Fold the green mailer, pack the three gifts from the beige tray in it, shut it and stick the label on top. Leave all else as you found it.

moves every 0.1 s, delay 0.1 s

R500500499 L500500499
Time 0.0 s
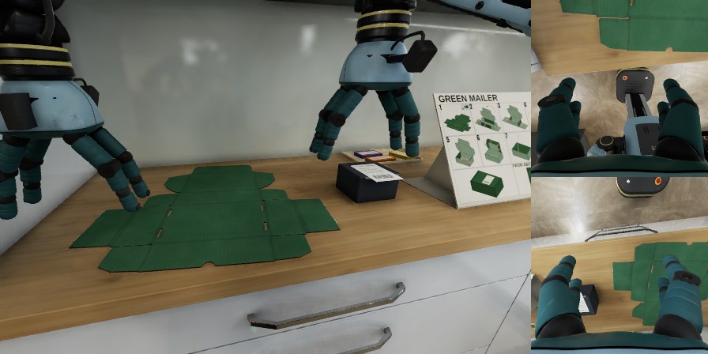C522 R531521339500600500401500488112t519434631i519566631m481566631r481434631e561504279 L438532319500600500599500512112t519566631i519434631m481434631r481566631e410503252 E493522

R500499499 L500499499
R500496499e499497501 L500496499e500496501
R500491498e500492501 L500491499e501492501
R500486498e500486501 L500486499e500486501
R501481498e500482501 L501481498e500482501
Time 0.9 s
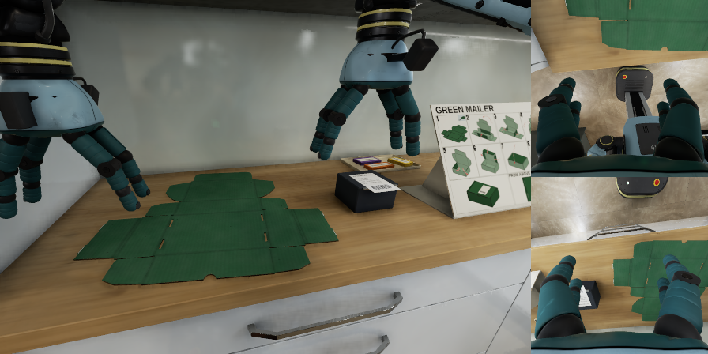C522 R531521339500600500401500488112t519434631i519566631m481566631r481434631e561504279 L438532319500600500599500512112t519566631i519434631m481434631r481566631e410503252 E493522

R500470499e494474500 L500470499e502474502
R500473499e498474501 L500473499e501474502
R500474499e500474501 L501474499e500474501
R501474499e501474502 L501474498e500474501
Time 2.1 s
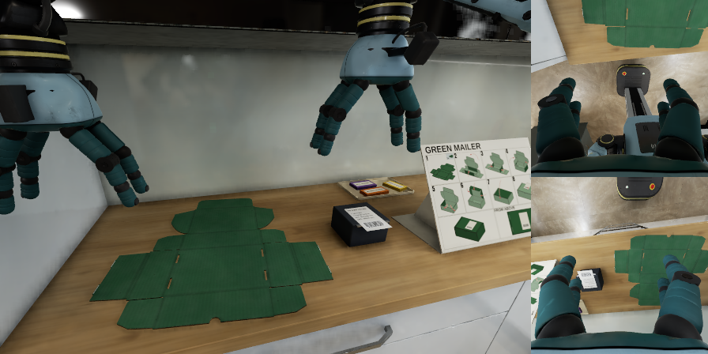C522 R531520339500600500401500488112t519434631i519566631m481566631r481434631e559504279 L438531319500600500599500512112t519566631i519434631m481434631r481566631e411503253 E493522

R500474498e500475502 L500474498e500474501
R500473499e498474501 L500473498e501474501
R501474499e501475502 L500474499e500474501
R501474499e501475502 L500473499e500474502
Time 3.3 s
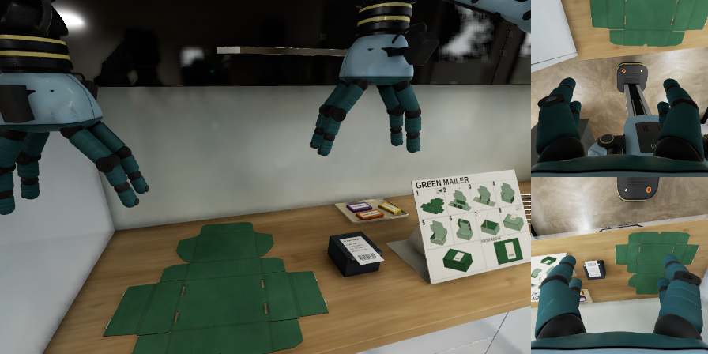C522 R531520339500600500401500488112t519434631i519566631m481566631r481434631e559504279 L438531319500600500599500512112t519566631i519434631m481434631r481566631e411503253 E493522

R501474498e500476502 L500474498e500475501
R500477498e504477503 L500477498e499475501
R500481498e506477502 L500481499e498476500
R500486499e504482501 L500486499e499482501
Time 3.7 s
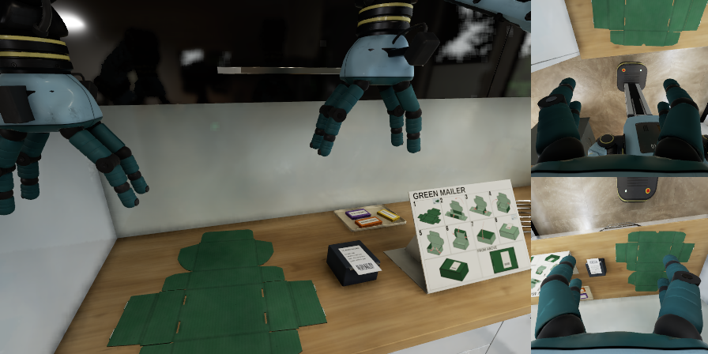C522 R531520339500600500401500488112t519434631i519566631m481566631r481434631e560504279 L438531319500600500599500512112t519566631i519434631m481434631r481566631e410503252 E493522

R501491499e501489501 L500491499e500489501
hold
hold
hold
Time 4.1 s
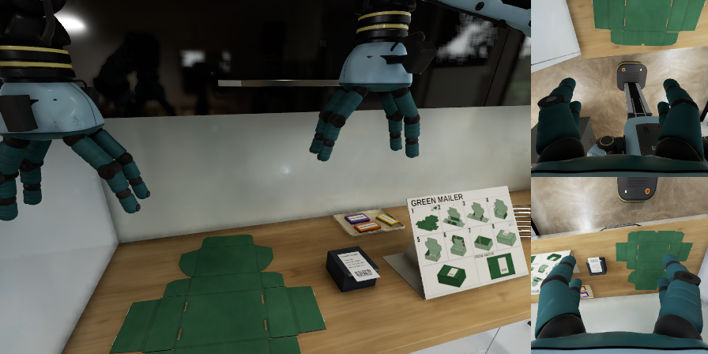C522 R531522339500600500401500488112t519434631i519566631m481566631r481434631e561504279 L438533319500600500599500512112t519566631i519434631m481434631r481566631e410503252 E493522

R501518497502491500500t500502500i500498500m500498500r500502500e521504500 L499515499501491498500t500497500i500503500m500503500r500497500e487506501
R503536496504483499500t500506502i500490503m500490503r500510503e541509500 L497531499502483497500t500493502i500510503m500510503r500490503e474513501
R504549495505476499500t500504500i500496500m500496500r500504500 L496543500502477496500t500496500i500504500m500504500r500496500e466520501
R504551495506474500500t500508502i500488503m500488503r500512503 L496546500502475495500t500492502i500512503m500512503r500488503e465523502
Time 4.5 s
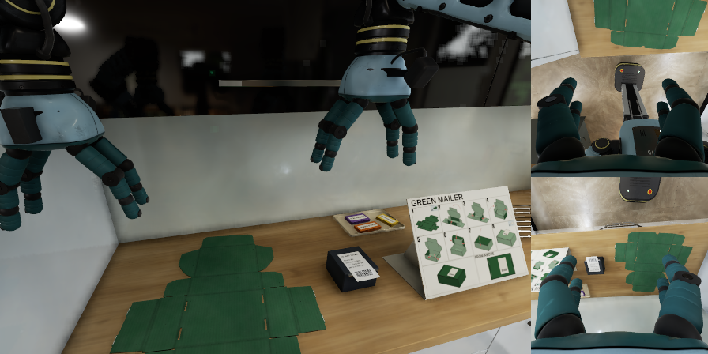C522 R532527339500600502402501479111t519436632i519563632m481563632r481437632e568505279 L438537319502600501598498521110t519563632i519437632m481437632r481563632e406504252 E493522

R503553495505474500500t500518503i500472503m500472503r500528503e542521503 L496547500502475495500t500482503i500529503m500529503r500471503e466526502
R503553494505474500500t500502499i500499499m500499499r500501499e539524505 L495547499503475495500t500498499i500501499m500501499r500499499e467528502
R503553495505474499500t500498498i500505497m500505497r500495497 L496547499503475495500t500502498i500495497m500495497r500505497e469529502
R504552495505474499500t500495497i500510496m500510496r500490496 L496546500503475494500t500505497i500490496m500490496r500510496e472531502
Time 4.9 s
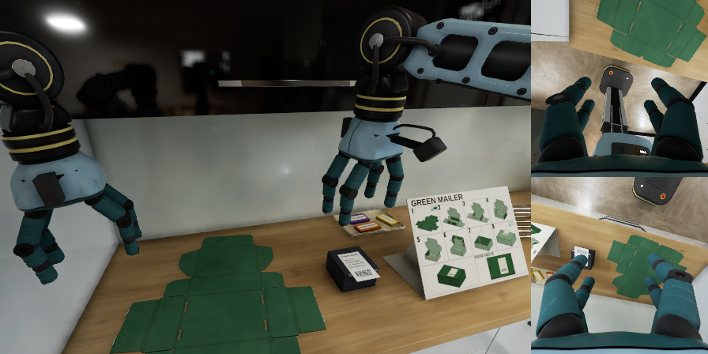C522 R533546338500600508413504450079t519450634i519545635m481545635r481455635e583511279 L436554320506600504587492549078t519550634i519456635m481456635r481544635e394513252 E493522

R504553495505474499500t500501498 L496546500502475494500t500499499r500503498e474532503
R504553495505474500500i500499499m500499499r500501499 L495547500502475495500t500497499i500502499m500502499r500498499e478529501
R504553495505474500500t500504500i500497500m500497500r500503500 L496547500502475495500t500496500i500504500m500504500r500497500
R505553495505474500500t500506501i500496500m500496500r500504500 L496547500503475495500t500496500i500504500m500504500r500496500e484523497
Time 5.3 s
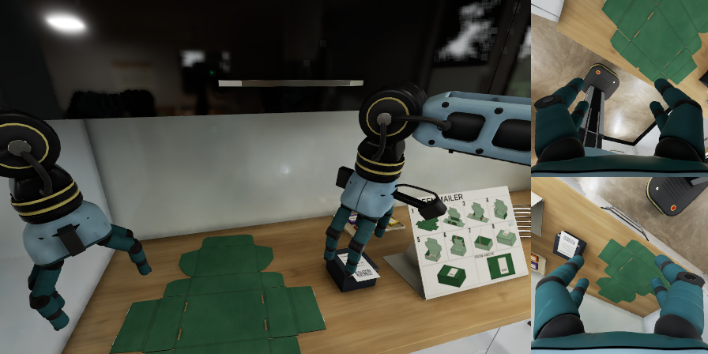C522 R534565337498599514433509426092t519446631i519554631m481554631r481446631e593519279 L435571320511599510567486572091t519554631i519446631m481446631r481554632e384524253 E493522

R505553495505475499500t500506501i500496500m500496500r500504500e521529503 L496547499503475495500t500495500i500504500m500504500r500496500e484527498
R505553495506475499500t500505500i500496500m500496500r500504500e520533504 L496547499502475495500t500495500i500504500m500504500r500496500e485528499
R504553495506474499500t500503500i500496500m500496500r500504500 L496547499502475495500t500495500i500504500m500504500r500496500e486529500
R504554496505474499500t500504500i500496500m500496500r500504500 L495547500502475495500t500495500i500504500m500504500r500496500e489525500
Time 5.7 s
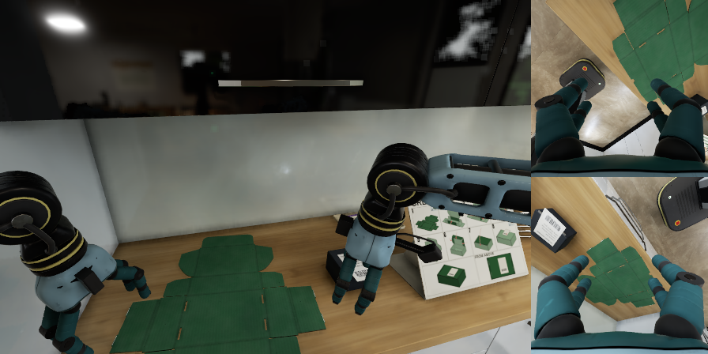C522 R535584336493598519459515410082t519452632i519550631m481550631r481450631e601529280 L433587321512598516541480589081t519548631i519451631m481451631r481550631e379532252 E493522

R504554495505474499500t500504500i500496500m500496500r500504500e515531501 L496547500503475495500t500495500i500504500m500504500r500496500e490524500
R504553495505474500500t500504500i500491500m500491500r500509500e515536501 L496547500503475495500t500495500i500504500m500504500r500496500e492525501
R504553495506475500500t500504500i500496500m500496500r500504500e514536499 L496547499503475495500t500495500i500504500m500504500r500496500e493525501
R504550496506476500500t500504500i500496500m500496500r500504500e511534498 L496544499502476495500i500504500m500504500r500496500e494525502
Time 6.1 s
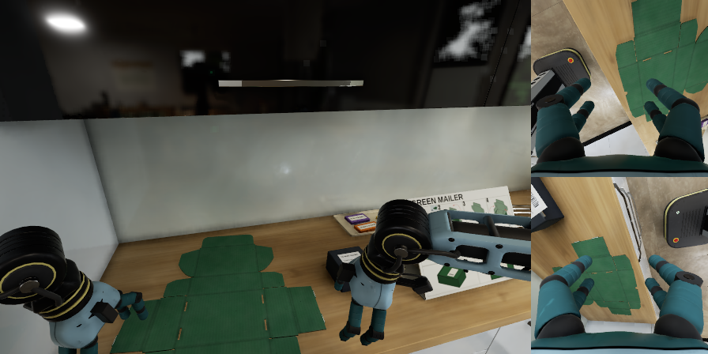C522 R537603335488597522489521403072t519457631i519545631m481545631r481455631e606540280 L432604321512597523512476596071t519542631i519455631m481455631r481545631e375541252 E493522

R503535496504483500500t500502500i500497500m500497500r500504500e507524499 L498531499502483497500i500504500m500504500r500496500e496517501
R502517497t500511499i500481498m500481498r500519498 Li500504500m500504500r500496500e498509501
Rt500501500i500497500m500497500r500503500 Lt500492499i500511499m500511499r500489499
Rt500511499i500484498m500484498r500516498 Lt500485498i500521497m500521497r500479497
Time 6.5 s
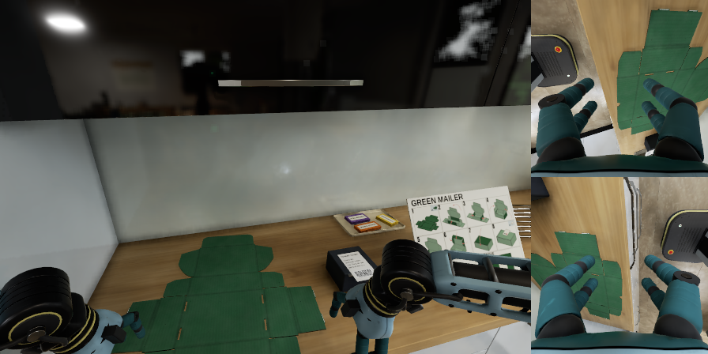C522 R537616334483596524511526404060t519462631i519538631m481538631r481462631e610549279 L431616322511596527489474596064t519539631i519459631m481459631r481541631e373548252 E493522

Rt500496500i500506500m500506500r500494500 Lt500501500i500500499m500500499r500499500
Ri500506500r500494500 Li500494500m500494500r500506500
hold
hold
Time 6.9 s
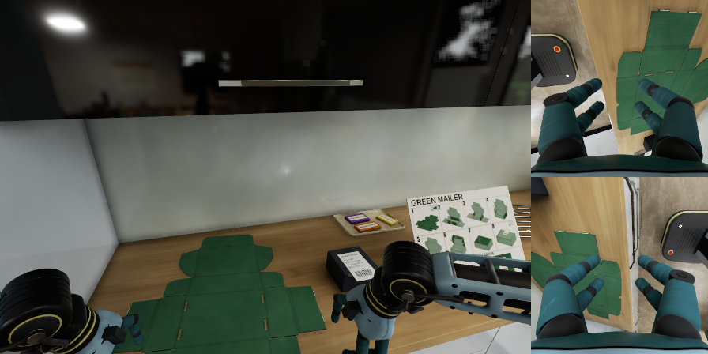C522 R538616334483596524512526404054t519464631i519534631m481534631r481466631e610549279 L431616322511595528489473596052t519535631i519467630m481467630r481533631e373548252 E493522

hold
L500499498
hold
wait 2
B502496503
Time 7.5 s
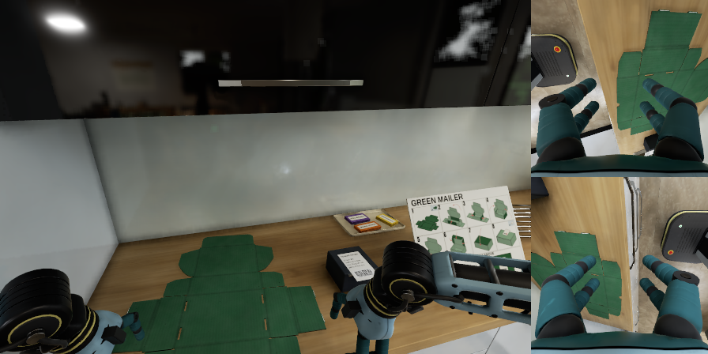C522 R538616334483596524511526404061t519461631i519538631m481538631r481462631e610549279 L431616322511596528489473596060t519538631i519462631m481462631r481539631e373548252 E493522

B509486511
B517473522
L504500503 B523463529
B525460531
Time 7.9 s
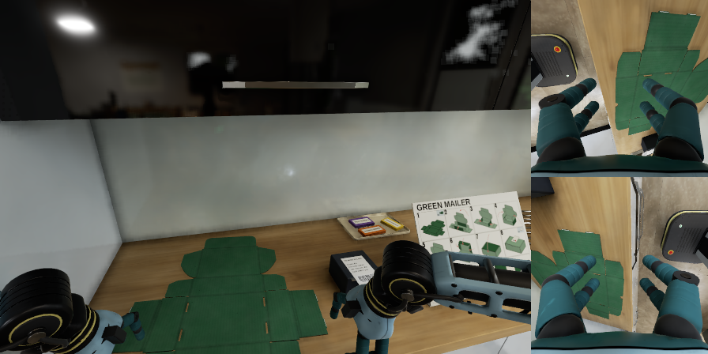C522 R538616335483596524512526404061t519461631i519538631m481538631r481462631e612549281 L432616323511595528489473596060t519538631i519462631m481462631r481539631e376548254 E493522

R504501501500500500500 B522464528
B515476519
B506490508
hold
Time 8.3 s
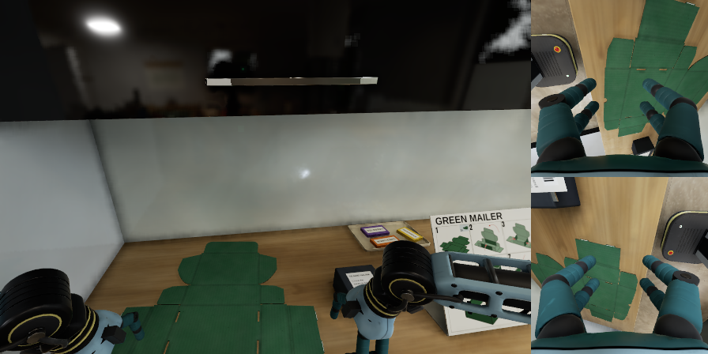C522 R537617334482596523511525404061t519461631i519538631m481538631r481462631e607549277 L430616321510596527489474596060t519538631i519462631m481462631r481539631e370548250 E493522

hold
hold
L504500502499500500500
hold
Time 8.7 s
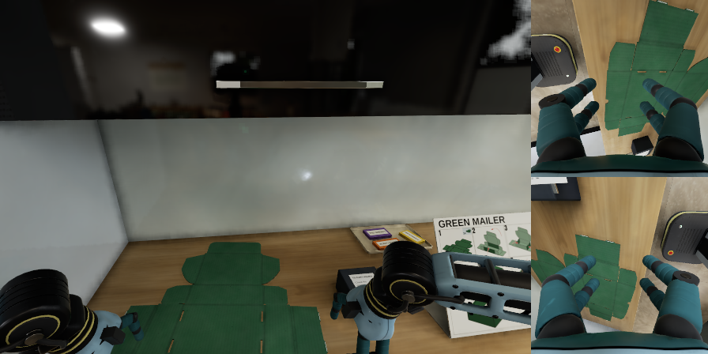C522 R538616335483596524512526404061t519461631i519538631m481538631r481462631e611549280 L431616322511595528489473596060t519538631i519462631m481462631r481539631e375548253 E493522

R501500500
hold
hold
hold
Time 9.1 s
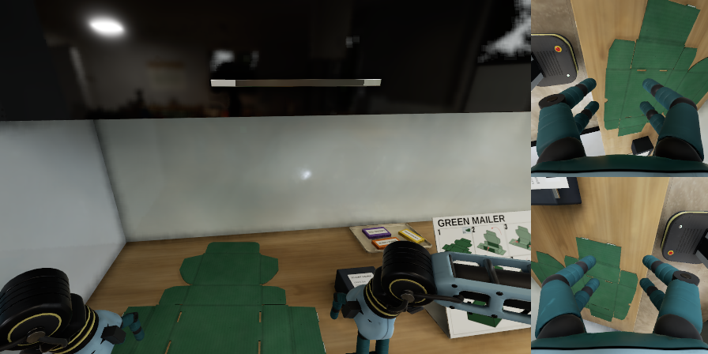C522 R538617334483596524511526404061t519461631i519538631m481538631r481462631e609549279 L431616321511596527489474596060t519538631i519462631m481462631r481539631e373548251 E493522

hold
hold
hold
E506510
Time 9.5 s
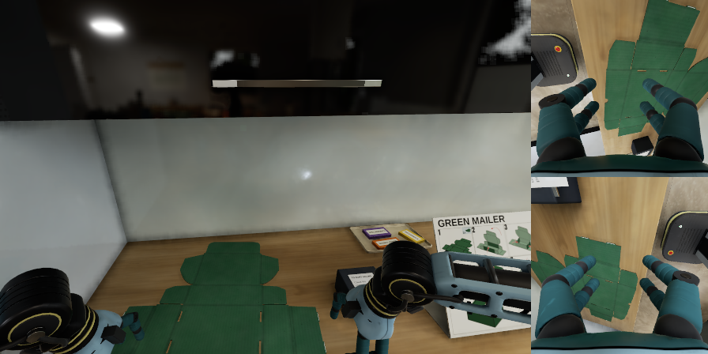C522 R538616334483596524511526404061t519461631i519538631m481538631r481462631e610549279 L431616322511596527489474596060t519538631i519462631m481462631r481539631e373548252 E493522

E520535
E537567
E551592
E555599
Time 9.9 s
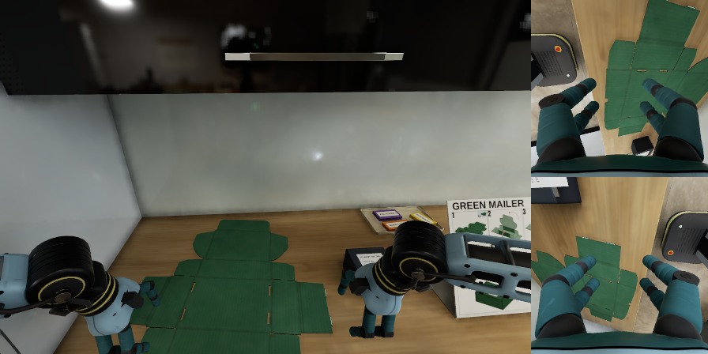C529 R545614332485596525505526404061t519461631i519538631m481538631r481462631e613547272 L437614326513596526495474596060t519538631i519462631m481462631r481539631e375546261 E497529

E548585
E531555
hold
hold
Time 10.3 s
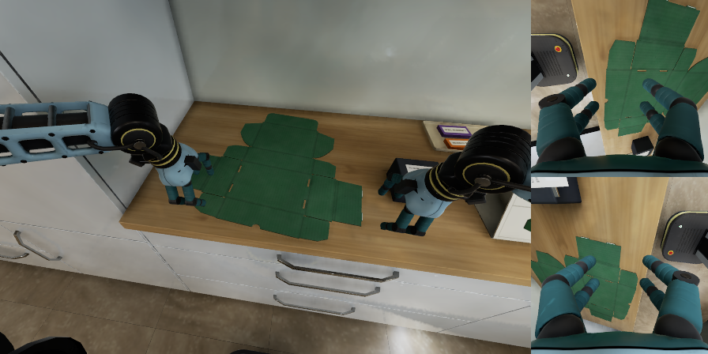C551 R564608323490596528485526405061t519461631i519538631m481538631r481462631e619540250 L458607340518596523515474595060t519538631i519462631m481462631r481539631e384539289 E509551

hold
hold
hold
hold
R484504510500502498500 L503504512501501502500
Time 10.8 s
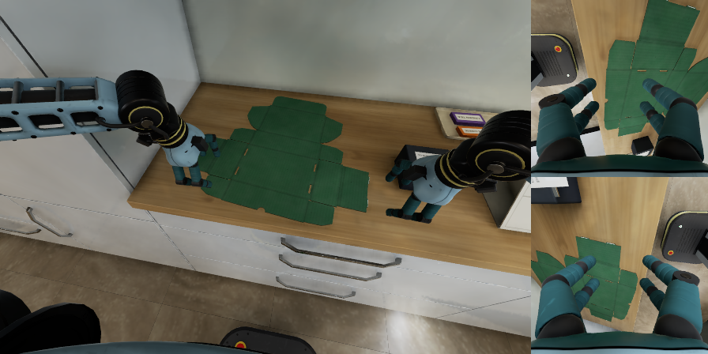C553 R566607322491596528483526405061t519461631i519538631m481538631r481462631e619540248 L460607341518596523517474595060t519538631i519462631m481462631r481539631e385539291 E510553

R467508522499504496500 L507509526501503504500
R455511532499506495500 L509513537501504505500
R451512535499506495500 L509515541501504505500
R451513534499506495500e453492559 L509516539502503505500
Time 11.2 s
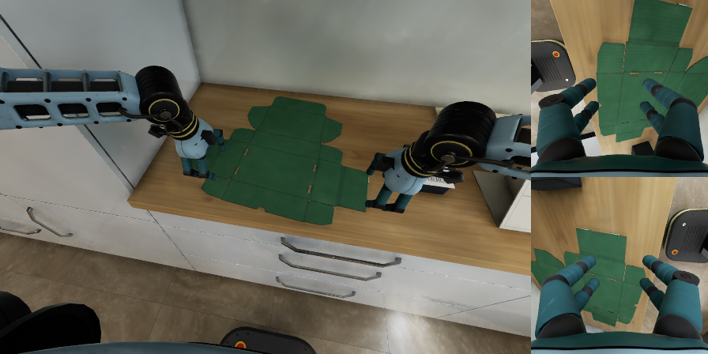C553 R556610330496596527479525406061t519461631i519538631m481538631r481462631e613536261 L462610350515596523522475594060t519538631i519462631m481462631r481539631e390538297 E510553

R451513532500506495500 L509518535503503506500
R453516531500506495500 L509521531503503505500e531504523
R456521530500506496500 L508525528502503504500
R467533525500504497500 L506531522502502503500
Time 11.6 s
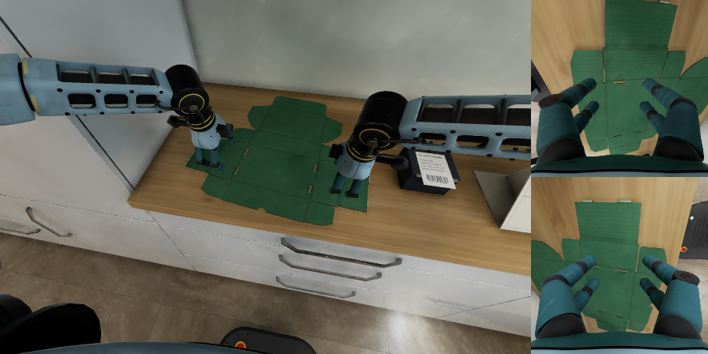C553 R540615341505597525474525407061t519461631i519538631m481538631r481462631e596535281 L466617363509597523527475593060t519538631i519462631m481462631r481539631e401538306 E510553

R479541517501503498500 L504535515
R491533509 L502526507
L501513501
R500505499
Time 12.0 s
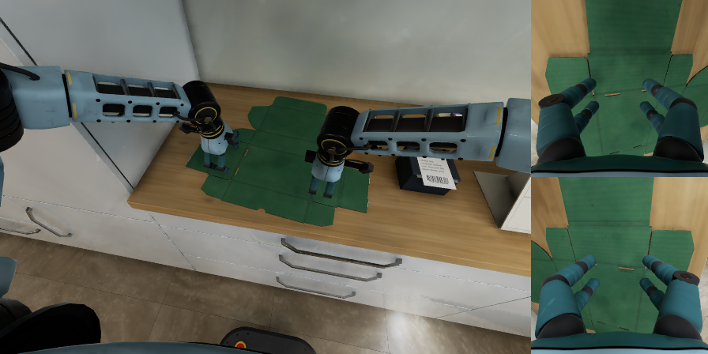C553 R533627347508597524471525408061t519461631i519538631m481538631r481462631e583542290 L467628368508597524529475592060t519538631i519462631m481462631r481539631e408543310 E510553

hold
hold
hold
R501510500 L501510500
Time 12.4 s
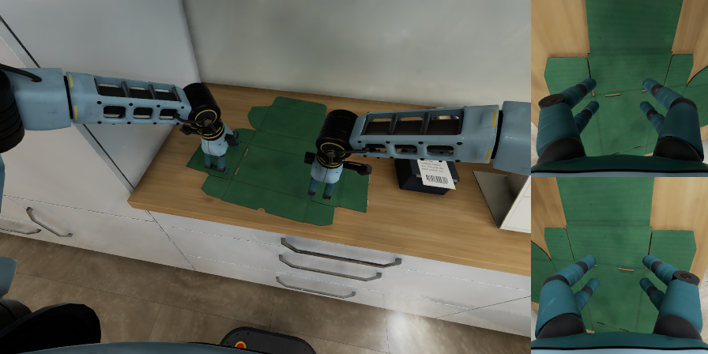C553 R533628347508596525471526408061t519461631i519538631m481538631r481462631e583543291 L467628368508597525529474592060t519538631i519462631m481462631r481539631e408543311 E510553

R502520499 L501520500
R502524499 L501524499
R501520499 L501520499
R500512499 L500512499
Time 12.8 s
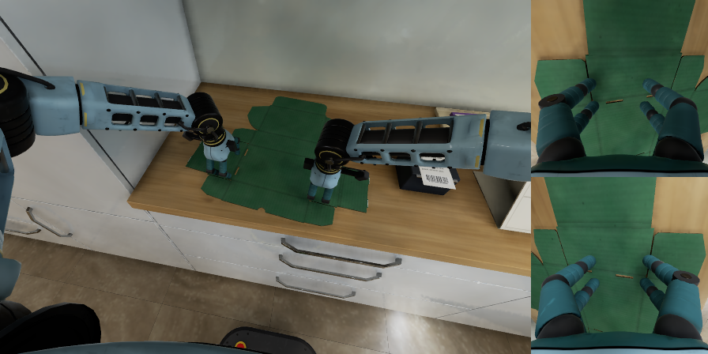C553 R533634348508597525471526408061t519461631i519538631m481538631r481462631e582545291 L467634368508597524529474592060t519538631i519462631m481462631r481539631e409546311 E510553

R501505497 L501505497
R505505491500499500500 L504504488500499500500i500499501m500499501
R510504484500498500500m500503501 L508504479500498500500
R515504478500497500500i500505501 L511504471500497500500i500496501m500496501
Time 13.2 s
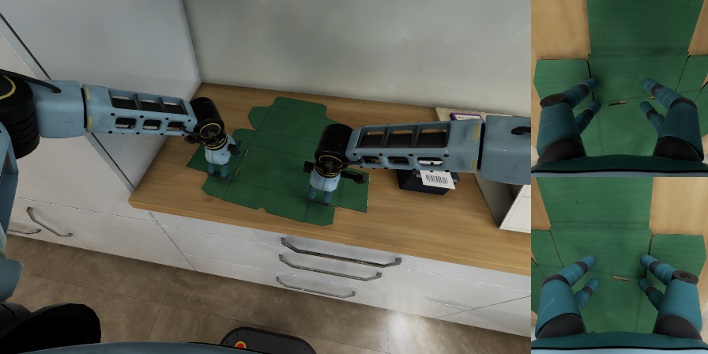C553 R534636347508597525472526408057t519461631i519535630m481535630r481462631e583547292 L468636367507597524528475592057t519538631i519465631m481465631r481539631e410547312 E510553

R516503475500496500500m500507501 L513502467500497500500i500495501m500495501e495503498
R516503475500496500500i500505501m500507501 L513502466500496500500i500494501m500494501
R515503475500496499500i500505500m500508501e517494489 L512502467500496500500i500493501m500493501
R515503475500497499500i500505500e516494489 L512503467500496499500
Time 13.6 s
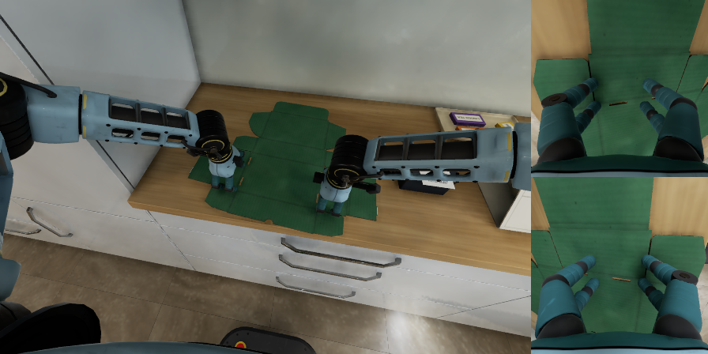C553 R538636339506597525475525406059t519461631i519536631m481535631r481462631e589545288 L471636356506597525525474593058t519538631i519464631m481465631r481539631e408547312 E510553

R515503475501497499500i500506500m500509501 L513503467500497499500i500493500m500493500
R516504474500497499500e518502487 L513503466500497499500i500492500m500492500
R515504475500497499500m500509500e522507484 L513503466500496500500i500492500m500492500
R515504476500497499500i500504500 L513503467500496500500
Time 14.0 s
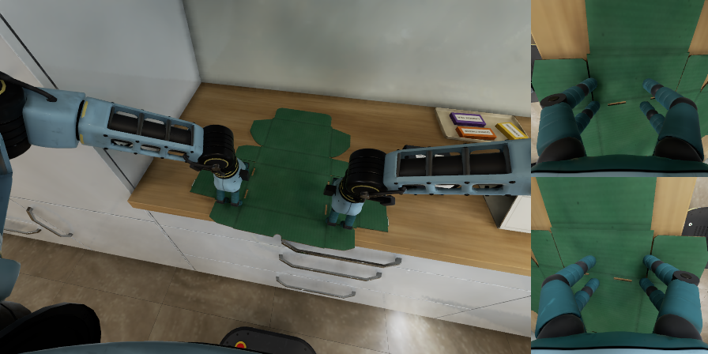C553 R543636331505597525479526406061t519461631i519539631m481538631r481462631e596543284 L476636346506597525521474594059t519538631i519463631m481463631r481539631e409546312 E510553

R514504477500497499500 L512503469500496500500m500493500
R510504484501497499500m500507501 L509503478i500493500
hold
R503504495i500503500
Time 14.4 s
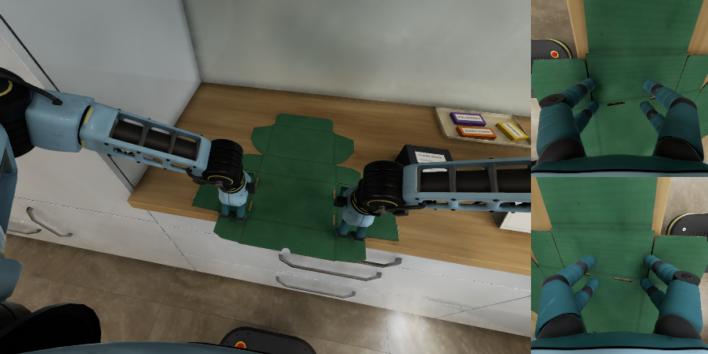C553 R547635324504597525482525405062t519461631i519540631m481538631r481462631e602544278 L479636337504597525518475595060t519538631i519462631m481462631r481539631e410546312 E510553

Ri500503500
hold
Li500493501m500493501
R502500498m500509501 L502499497
R502493498 L502491497
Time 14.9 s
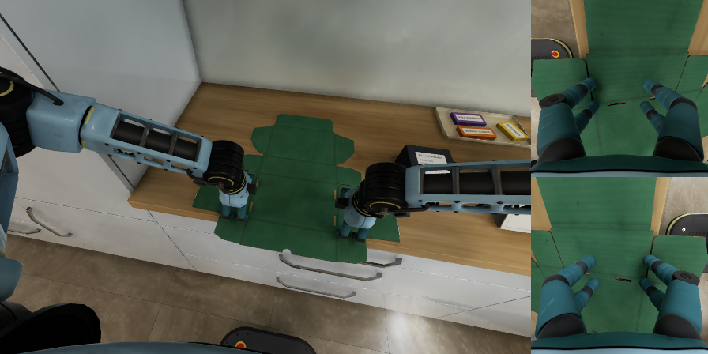C553 R547635324503597525482525405061t519461631i519539631m481538631r481462631e603544277 L479636336504597525518475595060t519538631i519462631m481462631r481539631e411546312 E510553

R496481494502500499500t500503500i500497500m500498500r500504500 L500478501500497498500r500499500
R483469488505500498500t500508499i500486499m500485498r500512499 L497462507499492494500i500499500m500499500
R467467478508500498500t500516497i500473495m500470494r500525495 L493459514497486489500t500499500i500502499m500502499r500498500e477486486
R452476470511500497500t500501500i500497500m500498500r500501500 L490468522494479484500
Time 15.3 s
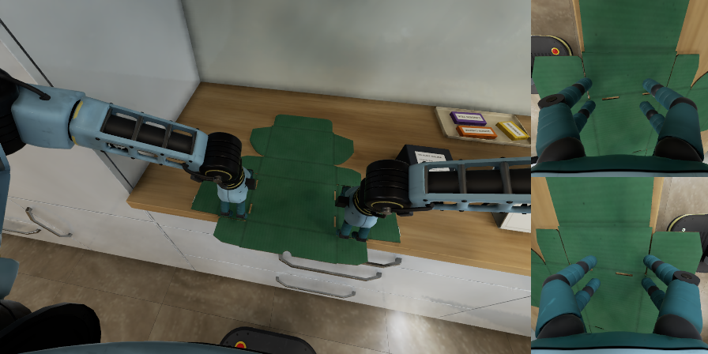C553 R545630322504596527483527405057t519464631i519537631m481538631r481465631e602541276 L479629336506597524514475596066t519538631i519456632m481456632r481538631e407544310 E510553

R443489465514500497500t500499501i500502501m500503501r500496501 L488481529492474480500t500498500i500504499m500504499r500498500
R440500464515500497500r500491502e443505541 L487490533491471479500t500498500i500505500m500505500
R440510466517500497500t500502501i500501501m500501501r500499501 L487494533492471478500t500497500i500505500m500505500r500498500
R441520468518500497500t500503500r500501500 L487496532492471478500t500498500i500505500m500505500
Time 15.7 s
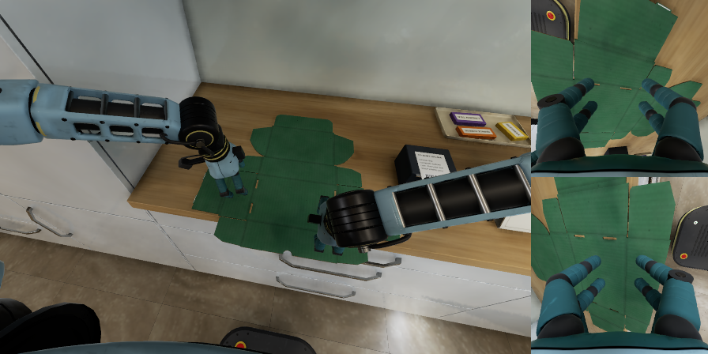C553 R528624312508591541484542411046t519468631i519530631m481531631r481470631e591540286 L476621346520596520482484597061t519537631i519460631m481460631r481537631e399544306 E510553

R449534474519500498500i500495499m500495499r500505499 L487497532492471478500t500497500i500505500m500505500r500497500
R463548482520500498500t500511497i500483496m500483496r500517496e424550516 L489498532491471478500t500496500i500506500m500506500r500494500
R479546496517500498500t500503499i500495499m500495499r500504499e445541506 L491499533490471479500t500487498i500519497m500519497r500480497
R493530511512499499500t500499501i500503501m500502501r500498501 L494500533490471479500t500495499i500507499m500507499r500493499
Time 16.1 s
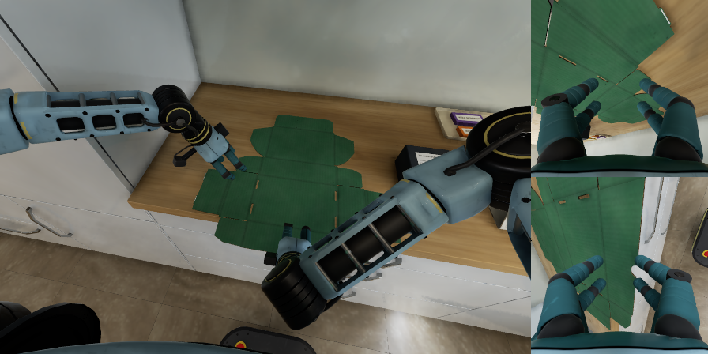C553 R510635303512579560486562422036t519473631i519525630m481526630r481475630e564553297 L472620357538590520447504585052t519533631i519465631m481465631r481534631e394548301 E510553

R503513523t500496502i500507502 L495502534489471480500t500489497i500517496m500517496r500484496
R508504528503500500500t500498501m500505501 L497503534488471480500t500505501i500494501m500494501r500507501
R507500525502500500500 L498504534487472479500t500504502i500495502m500495502r500506502
Ri500501500 L500505535486472479500t500505502i500492502m500492502
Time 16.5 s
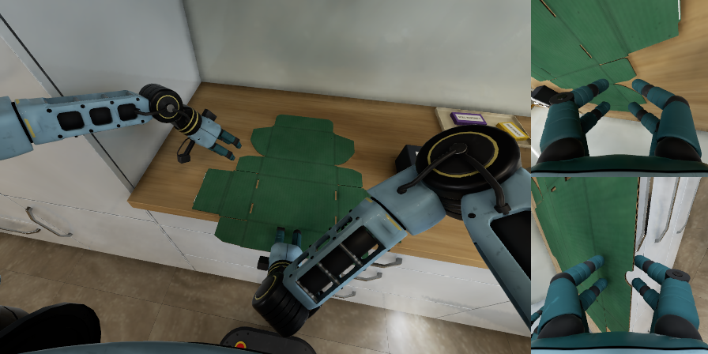C553 R509642309513572569487570430038t519473631i519526631m481527631r481474631e558558297 L470620370552582523426530560028t519524629i519479629m481479629r481520629e393552302 E510553

L501506535486472479500t500500501i500498501m500498501r500502501
L504507536485473480500
L506508536484474480500t500497499i500505499m500505499r500495499
L508509536483474480500t500489497i500517496m500517496r500483496
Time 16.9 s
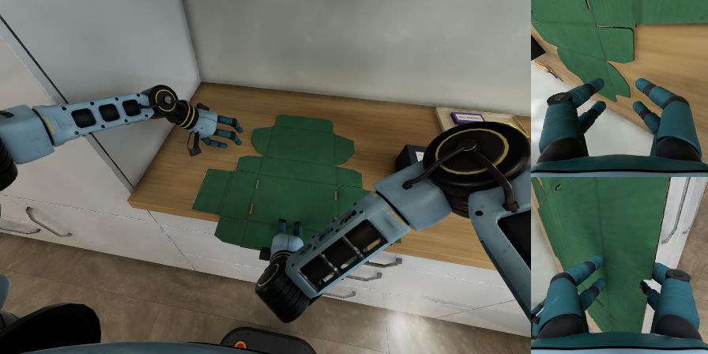C553 R509642313513571569487570430038t519473631i519527631m481527631r481473631e559557297 L471622382563573529422557526040t519528631i519472631m481472631r481528631e398558304 E510553

R501493499 L508510536483474479500t500495499i500506499m500506499r500494499
R501480500 L509511536483473479500t500485496i500520493m500520493r500480493
R501468500e507477500 L510516534484475480500t500502502i500495502m500495502r500505502
R501462501 L513524530485477483500
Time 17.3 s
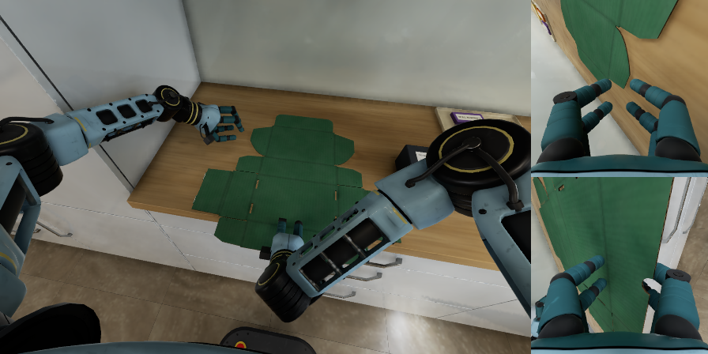C553 R509639313513571569487570430038t519473631i519527631m481527631r481473631e560555297 L473625396570563535437577488020t519519629i519483629m481484629r481516629e407566309 E510553

R501460502 L513525521489483487500
R502460503 L510517510494490493500
R502460504 Lt500501500
R501461505
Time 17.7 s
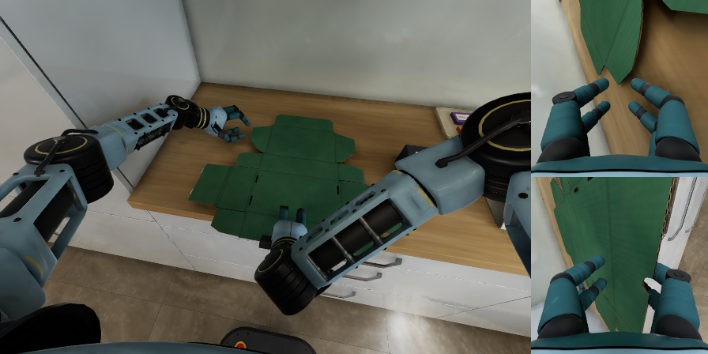C553 R509626314513571569487570430038t519473631i519527631m481528631r481473631e563546296 L476632405572556541456582464028t519523631i519478631m481478631r481522631e421574312 E510553

R501461506
R502461508
R503468507e511479493
R502481504
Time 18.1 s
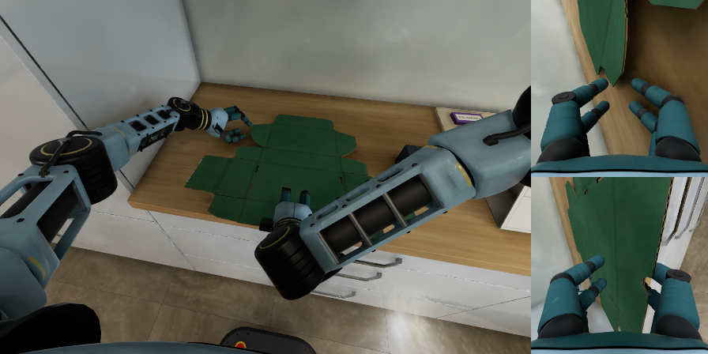C553 R510613316513571569487570430038t519473631i519527631m481528631r481473631e569538295 L476633405571556542456582464029t519523631i519477631m481478631r481522631e421575312 E510553

hold
hold
hold
L501499498
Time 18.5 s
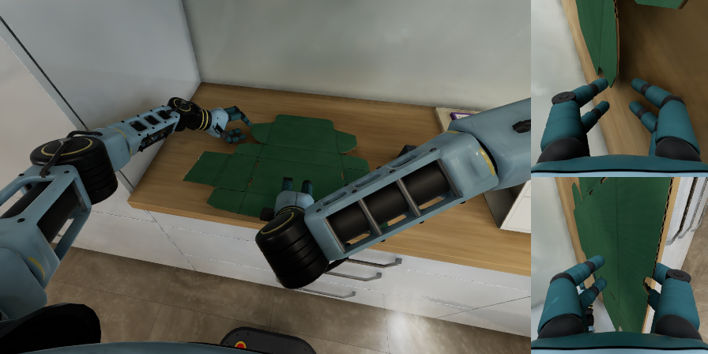C553 R510608318513571569487570430038t519473631i519527631m481528631r481473631e570535293 L476633405571556542456582464029t519523631i519477631m481478631r481522631e421575312 E510553

R501499499
hold
L501499497
L502498496
hold
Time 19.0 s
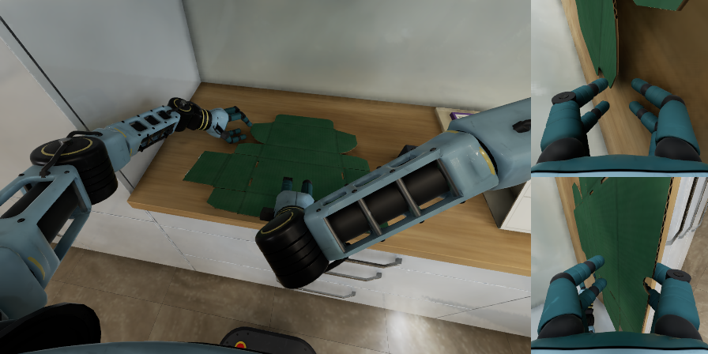C553 R510608318513571569487570430038t519473631i519527631m481528631r481473631e570535293 L476633405571556542456582464029t519523631i519477631m481478631r481522631e421575312 E510553

hold
hold
L512500496
L523502494
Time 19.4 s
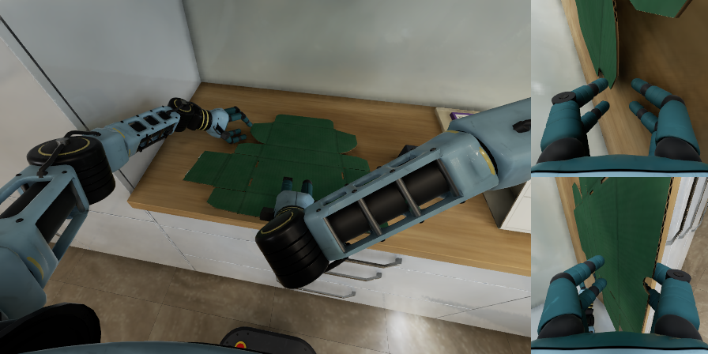C553 R510608318513571569487571430038t519473631i519527631m481528631r481473631e570535293 L477633405571556542456582464029t519523631i519477631m481478631r481522631e420574312 E510553

L532501492
L534500492
L535498492
R500502498 L533498492
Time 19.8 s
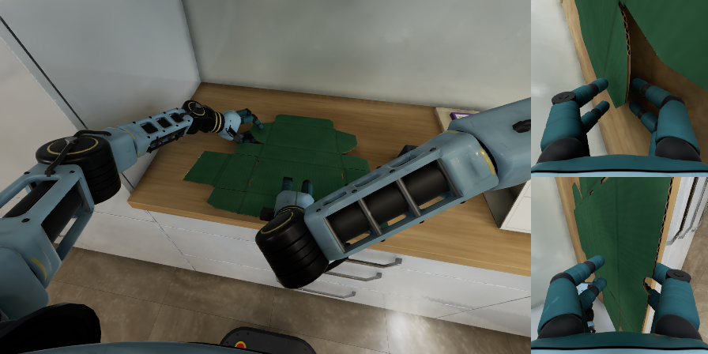C553 R510608318513571569487571430038t519473631i519527631m481528631r481473631e570535293 L487634403571556542456582464029t519523631i519477631m481478631r481522631e423575312 E510553

R500516494 L523498494
R499532491
R499543489
R498547489
